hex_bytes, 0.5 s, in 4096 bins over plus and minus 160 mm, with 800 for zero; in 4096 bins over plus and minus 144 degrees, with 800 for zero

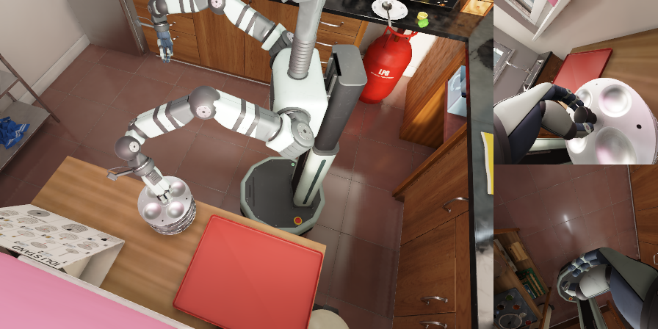R -362 877 1035, 3 55 -83, 8 83 55, 20, tips 12 24 104, 20 56 106, 5 56 105, -8 34 55. L -273 869 375, 0 100 0, -76 0 65, 30, tips 12 -12 104, 20 -54 105, 5 -55 105, -8 -34 55. Base. Camera 1049, 0 87 49, 100 0 0

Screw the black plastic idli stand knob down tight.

800800800800800800C068008008008008008008008008008008008008038347F17FD7FF803DF38186E77CD7EB8667DD7F38667CF7FD8007E9800800800
